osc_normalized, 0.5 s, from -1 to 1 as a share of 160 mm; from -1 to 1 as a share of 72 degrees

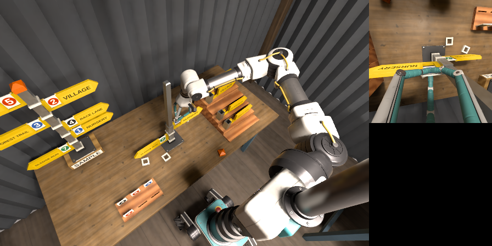R 585 -75 204, 5 18 -98, 50 85 18, 0, tips 0 -5 199, 4 3 199, -8 5 199. Base. Camera 102 274 1104, 41 -34 -84, -60 -80 3

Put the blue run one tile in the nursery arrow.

[-0.001, 0.000, -0.081, 0.000, 0.000, 0.000, 0.94, 0.000, 0.000, 0.000, 0.000, 0.000, 0.000, 0.000, 0.000, 0.000, 0.000, 0.000, 0.000]
